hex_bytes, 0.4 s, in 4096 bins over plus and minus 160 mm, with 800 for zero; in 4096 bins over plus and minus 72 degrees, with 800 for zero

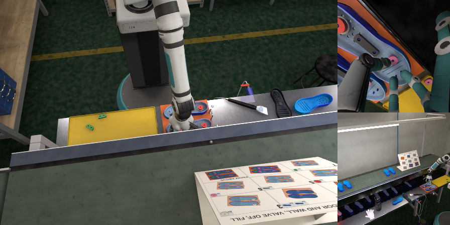R 50 973 385, 0 100 0, -100 0 0, 28, tips 0 -22 146, 102 -33 138, 13 18 146, -13 18 146, -101 -32 139. Base. Camera 1035, 0 90 43, 100 0 0

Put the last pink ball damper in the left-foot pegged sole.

69DC2A7197A575E726CED8007F380085E7E67AD8008008008008008007AC7DE7BE800800800
